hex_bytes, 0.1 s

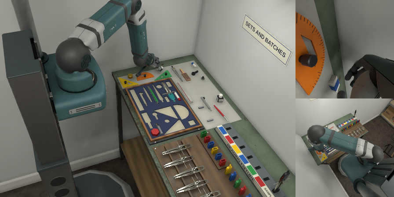R 103 1046 1337, 71 68 18, -24 0 97, 16, tips 17 25 106, 17 69 108, 6 43 74. Base. Camera 1893, 2 70 72, 100 -3 0

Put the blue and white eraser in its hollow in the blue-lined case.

81F7F8822800800800D52800800800800800800800800800800800800
